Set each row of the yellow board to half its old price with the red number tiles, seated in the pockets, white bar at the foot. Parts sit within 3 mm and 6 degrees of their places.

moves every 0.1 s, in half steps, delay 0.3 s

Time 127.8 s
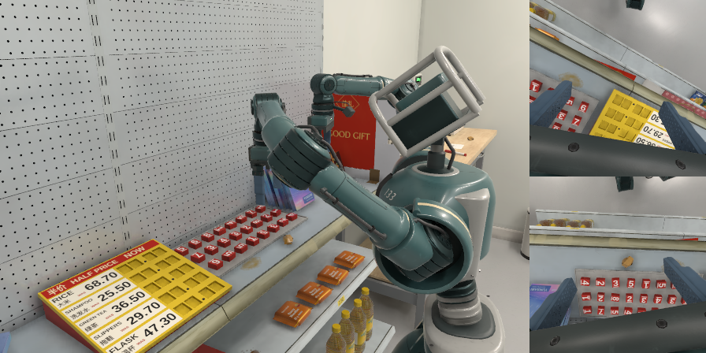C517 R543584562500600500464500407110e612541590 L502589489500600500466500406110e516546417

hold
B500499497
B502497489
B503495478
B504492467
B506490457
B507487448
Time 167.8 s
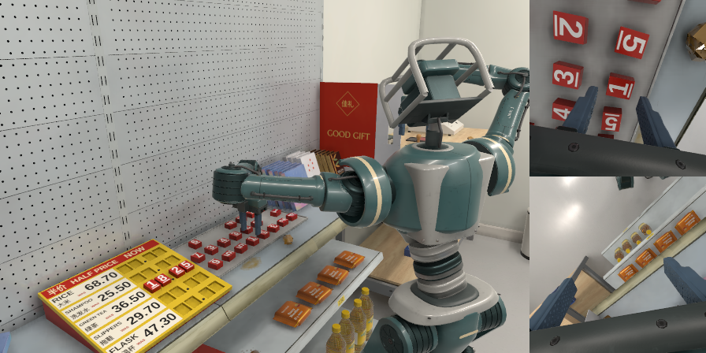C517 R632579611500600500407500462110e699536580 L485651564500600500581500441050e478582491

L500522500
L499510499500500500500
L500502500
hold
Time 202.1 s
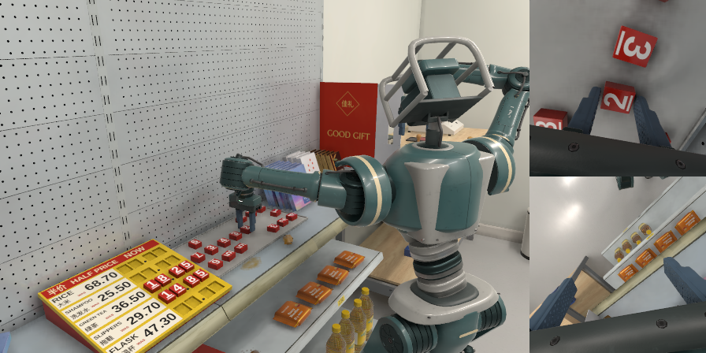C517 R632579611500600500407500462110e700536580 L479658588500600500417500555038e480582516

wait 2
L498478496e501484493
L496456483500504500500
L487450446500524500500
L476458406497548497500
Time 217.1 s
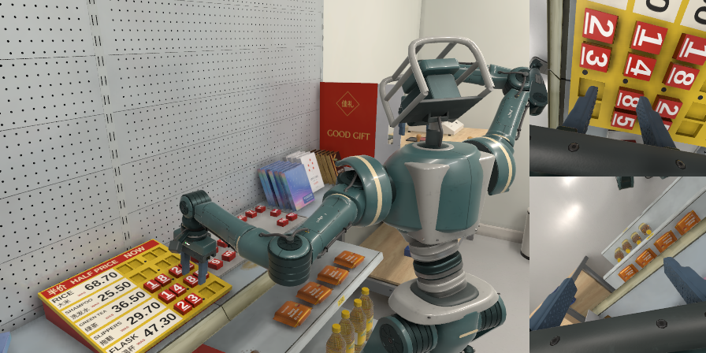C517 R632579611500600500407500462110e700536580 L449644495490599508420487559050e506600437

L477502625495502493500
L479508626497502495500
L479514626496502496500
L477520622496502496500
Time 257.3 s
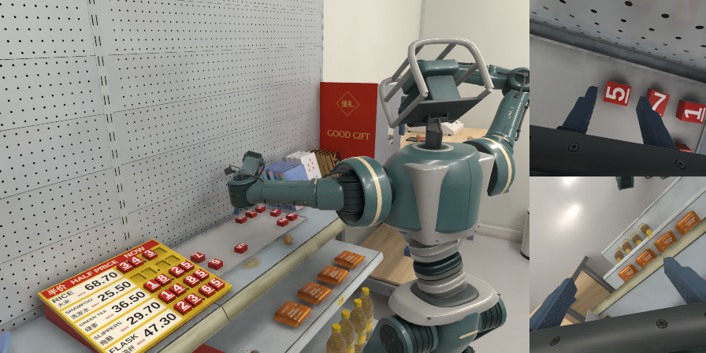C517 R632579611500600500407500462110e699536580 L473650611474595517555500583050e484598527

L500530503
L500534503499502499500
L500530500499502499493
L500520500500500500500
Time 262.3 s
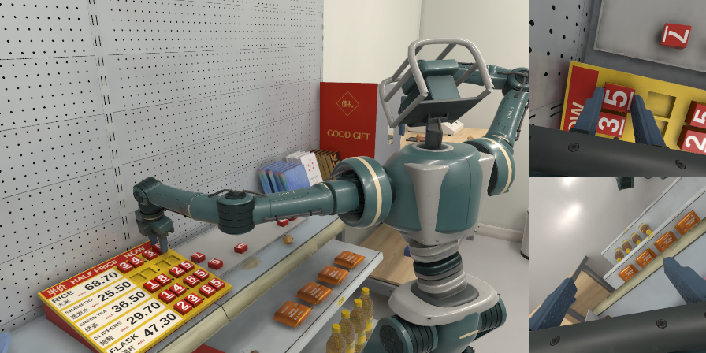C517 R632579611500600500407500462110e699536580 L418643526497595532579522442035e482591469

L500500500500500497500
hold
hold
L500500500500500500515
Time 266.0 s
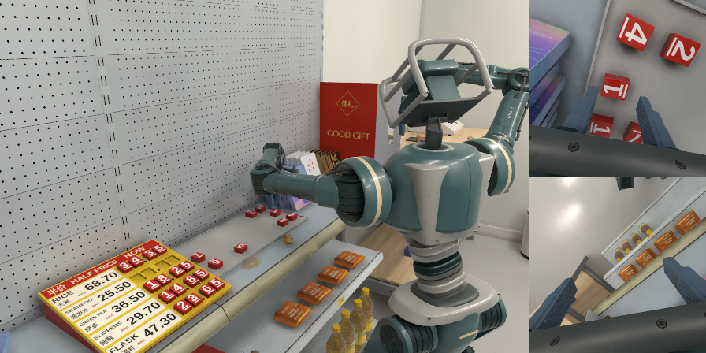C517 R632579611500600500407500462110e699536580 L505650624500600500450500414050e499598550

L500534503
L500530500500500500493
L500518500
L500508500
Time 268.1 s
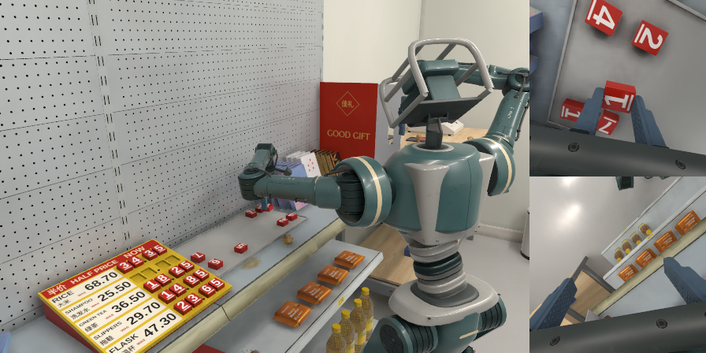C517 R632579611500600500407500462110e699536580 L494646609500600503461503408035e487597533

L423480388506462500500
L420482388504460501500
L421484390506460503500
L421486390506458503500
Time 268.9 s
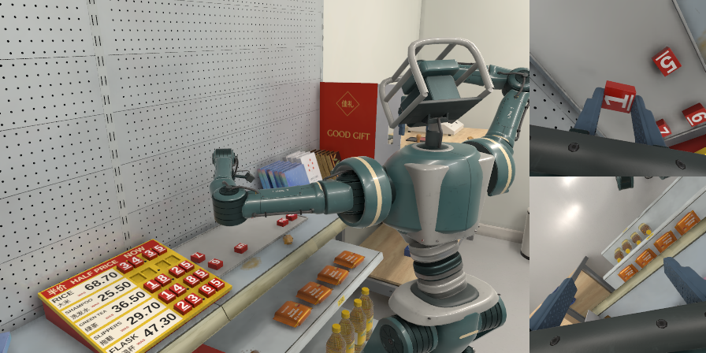C517 R632579611500600500407500462110e699536580 L460637560494599511517512402035e479593482

L421490387506458505500
L421492387505460507500e529494435
L420494386503462505500
L420496388503464505500
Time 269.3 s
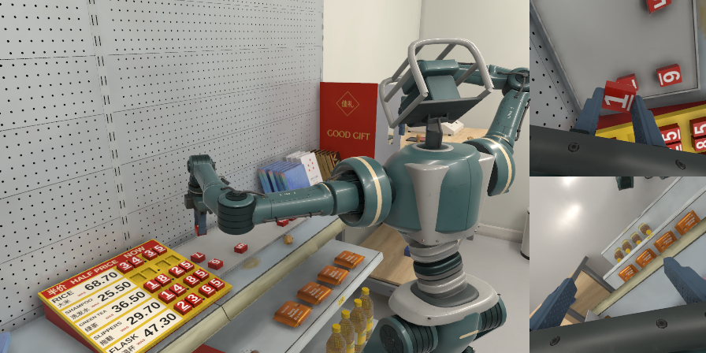C517 R632579611500600500407500462110e699536580 L442635536487598513547518414035e485589463

L421500387502466504500
L423500391502470504500
L432502402502476504500
L443504417500482506500
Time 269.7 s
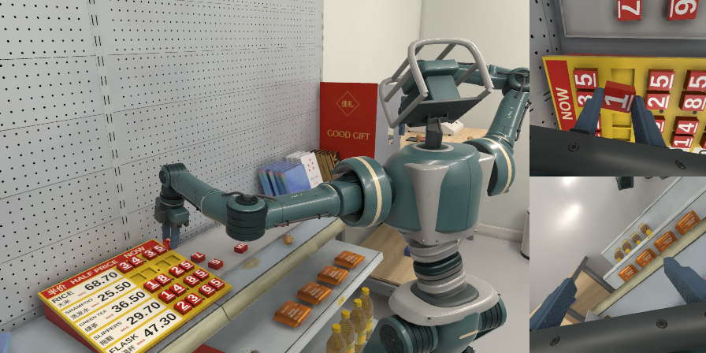C517 R632579611500600500407500462110e699536580 L425634510481597511568522430035e490588454

L458504439499488504500
L471504461499492501500
L486504482
L496502496
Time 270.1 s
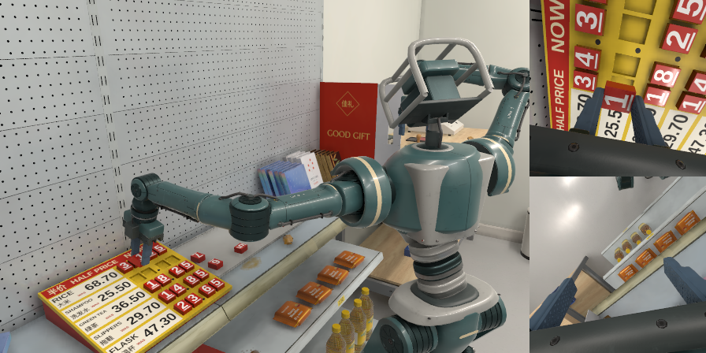C517 R632579611500600500407500462110e699536580 L412635492476597509577524441035e491587452

hold
hold
hold
hold
L505516510500498500500
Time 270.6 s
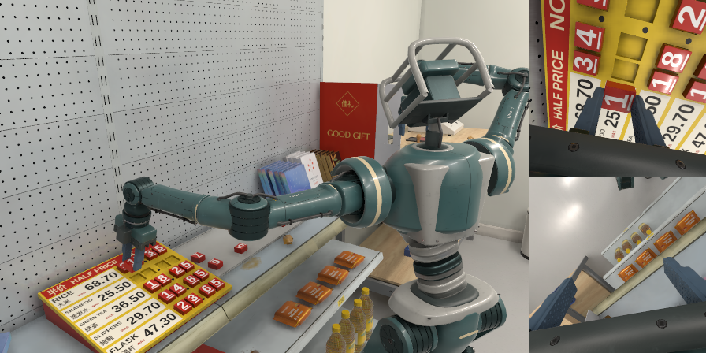C517 R632579611500600500407500462110e699536580 L410635489476597508578524443035e491587453

L508530518499498499500e499508501
L507536517
L504534514
L500526508
L499518504
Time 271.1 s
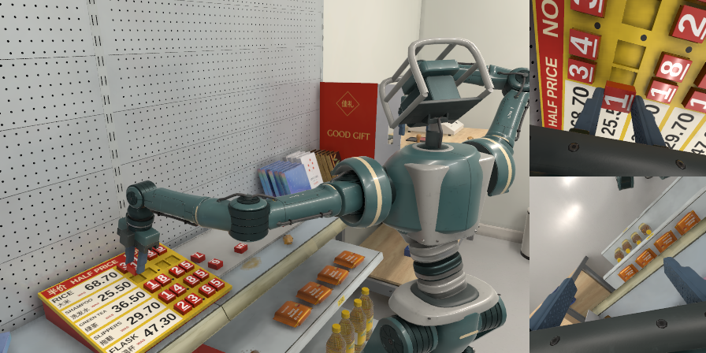C517 R632579611500600500407500462110e699536580 L411640492476597507579523443035e491588453

L501512501
L504508501
L501506501501500496500
L499506501501502493500
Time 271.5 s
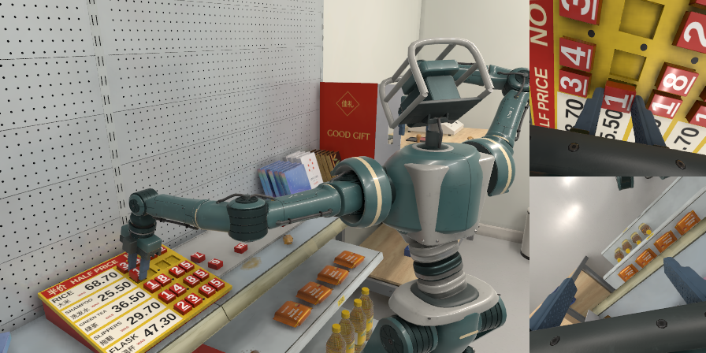C517 R632579611500600500407500462110e699536580 L412645493476597507579523443035e490588454

L497508500501502490500
L497506500502502489500
hold
L499500501500500497500
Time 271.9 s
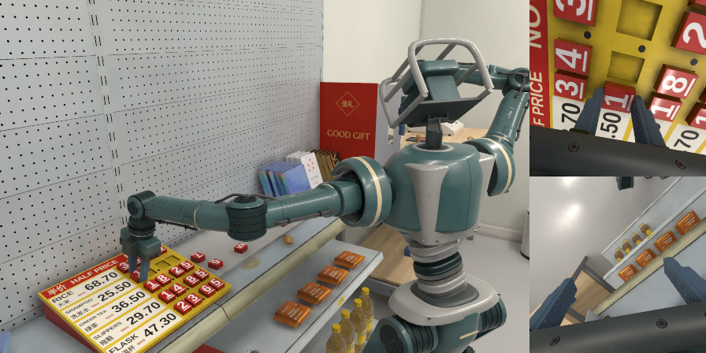C517 R632579611500600500407500462110e699536580 L411647493481598508579520443035e489589456

hold
hold
L500500500500500500515
hold
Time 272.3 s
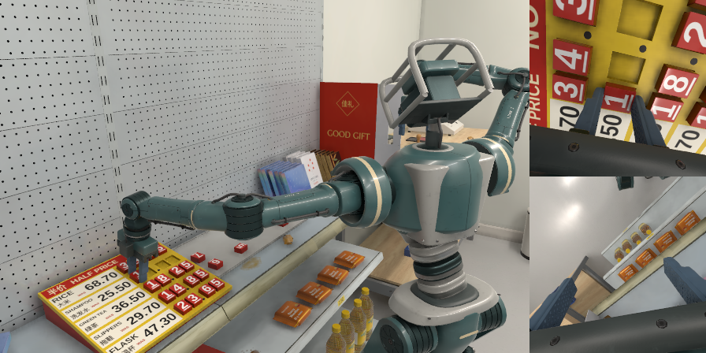C517 R632579611500600500407500462110e699536580 L411647493485598509580517442035e488589458

hold
hold
hold
hold
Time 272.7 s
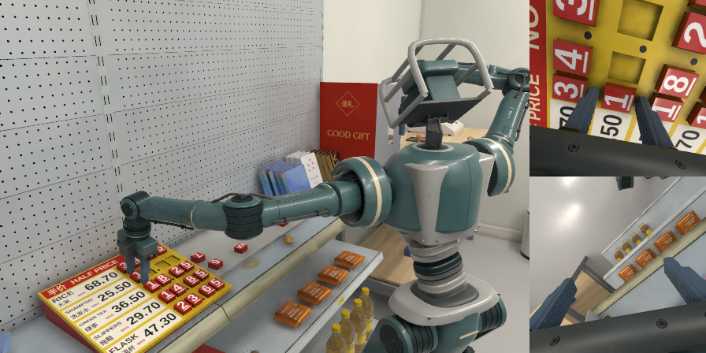C517 R632579611500600500407500462110e699536580 L411647493485598509580517442050e488589458

L507480501
L518464510500498500500
L545464540500488500500
L569474570499478499500
L583486587498472496500
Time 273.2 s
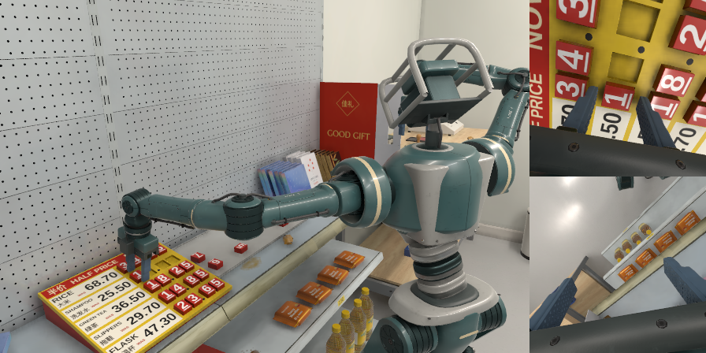C517 R632579611500600500407500462110e699536580 L413643494485598509580517443050e488589457

L586496593500466494500e495506506
L588502594500462494500
L588504594501460496500
L589506595500458494500
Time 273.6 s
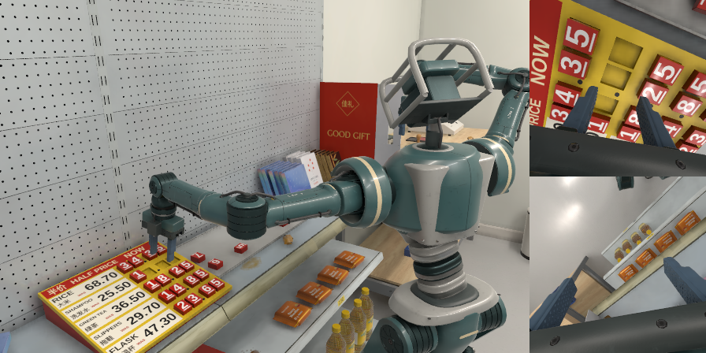C517 R632579611500600500407500462110e699536580 L430639512485599505591515460050e489588455

L588506597500456494500
L588508597500454494500
L586510596501452493500
L588510597503450494500
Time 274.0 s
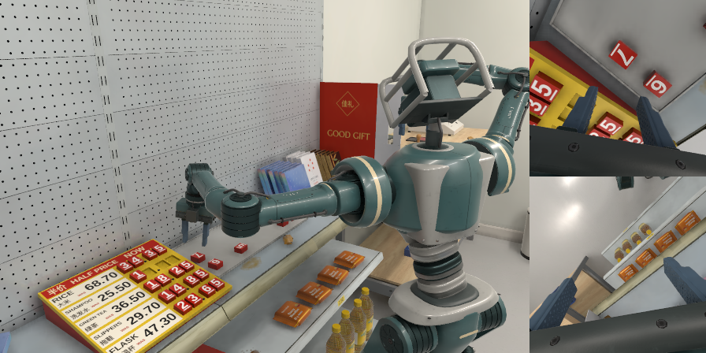C517 R632579611500600500407500462110e699536580 L447640531487599500598513487050e486589461

L588512597503450494500
L588512597503452494500
L586512596503454494500e489510597
L586512596504454496500
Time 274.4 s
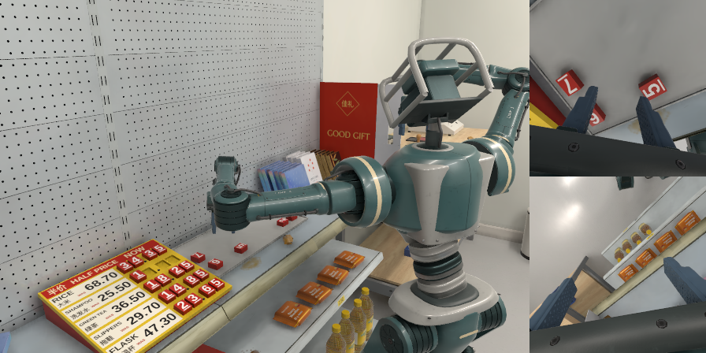C517 R632579611500600500407500462110e699536580 L469643555491600497596509527050e479593482

L586512596504456496500
L586514596503460497500
L586514596503462497500
L582514592503468497500
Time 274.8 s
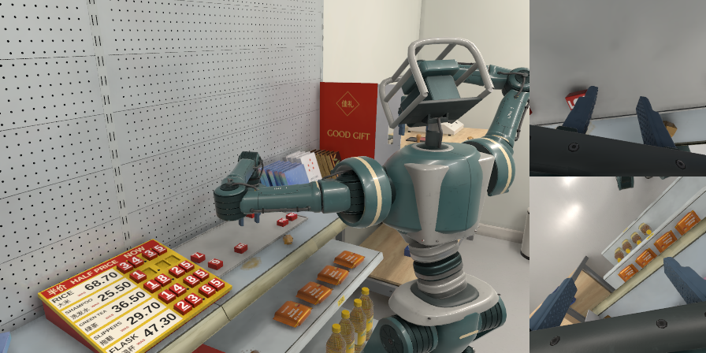C517 R632579611500600500407500462110e699536580 L488645576496600497581505558050e478596504

L574514582504474498500
L557510562504480498500
L538506542501488499500
L518504522
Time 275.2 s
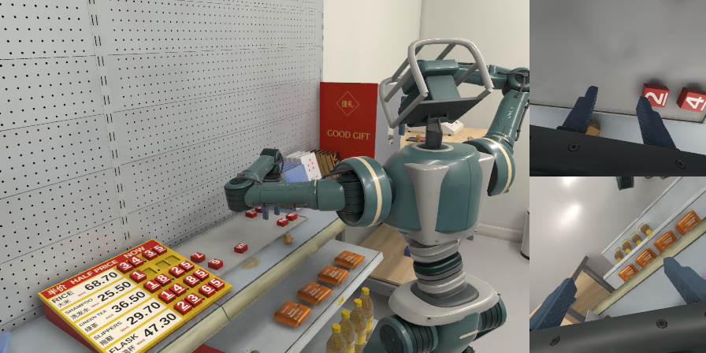C517 R632579611500600500407500462110e699536580 L506648596498600497564504576050e484600527

hold
hold
hold
L504516498504500498500
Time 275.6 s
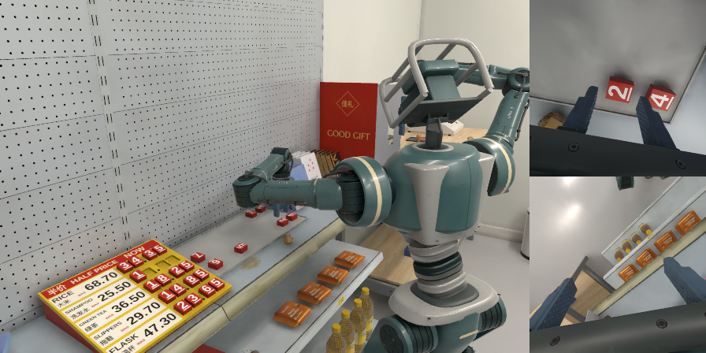C517 R632579611500600500407500462110e699536580 L511649602498600498560503580050e487601533

L508532500505498497500
L506536500
L503530500501500499493
L503520500
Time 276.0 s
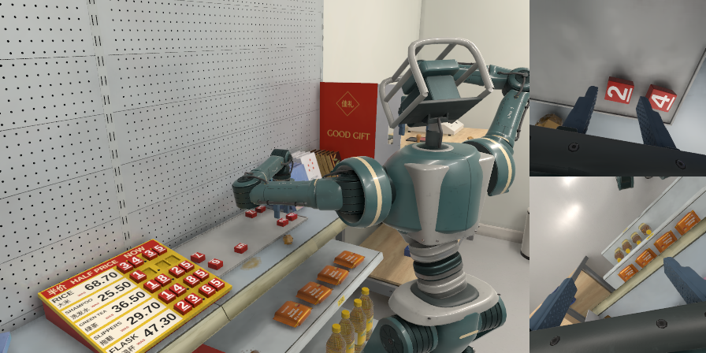C517 R632579611500600500407500462110e699536580 L512653602499600500560500580050e486602532

L501510501
hold
hold
L500500500500500500482
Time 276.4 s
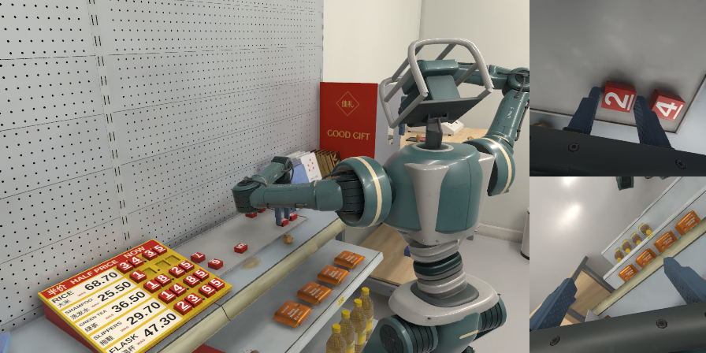C517 R632579611500600500407500462110e699536580 L512658602500600500560500580043e487604531

hold
hold
hold
hold
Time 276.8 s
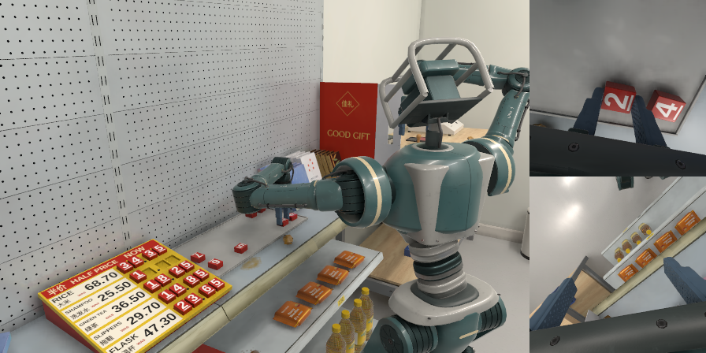C517 R632579611500600500407500462110e699536580 L512658602500600500560500580035e487604531

hold
L496478496
L488456487500502500500
L464448460499512501500
L438452428496522502500
L418460411496528502500
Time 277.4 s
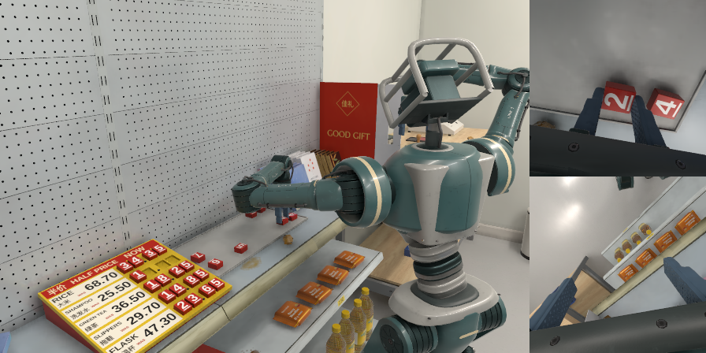C517 R632579611500600500407500462110e699536580 L511653600500600501560499580035e486602530

L415468406495534503500
L415474403493538505500e480474402
L412476403493542505500
L411478402493544505500
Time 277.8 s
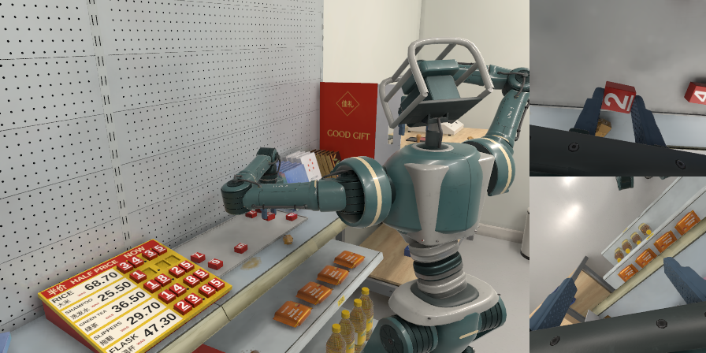C517 R632579611500600500407500462110e699536580 L495644582498600498575503566035e479598511

L412480403495546506500
L411484405496548507500
L411484405495550509500
L411486405495550509500
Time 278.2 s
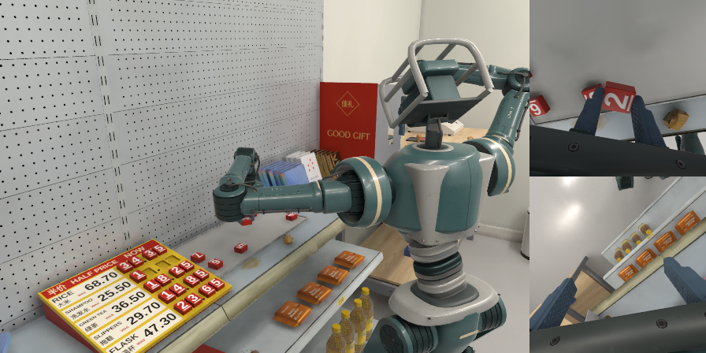C517 R632579611500600500407500462110e699536580 L476639561494600495592508537035e478593489

L411488405495550509500
L411490405496550507500
L408490405498548509500
L410492406500546508500
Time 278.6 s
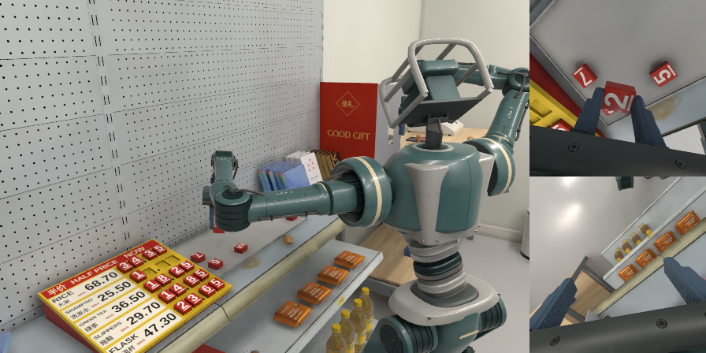C517 R632579611500600500407500462110e699536580 L456636540486599496599514500035e482590470

L412494406500544508500e527498449
L414496407499540507500
L414498410499536507500
L425502419500530506500
